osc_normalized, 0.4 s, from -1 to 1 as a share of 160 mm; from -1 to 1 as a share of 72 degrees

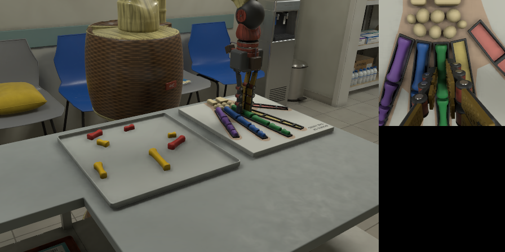R 566 -74 863, 0 0 -100, 27 96 0, 13. Base. Camera 1137 -1062 1289, -57 72 -40, 78 63 2

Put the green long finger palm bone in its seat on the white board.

[0.001, 0.000, -0.008, 0.001, -0.002, 0.000, 0.56, 0.000, 0.000, 0.000]
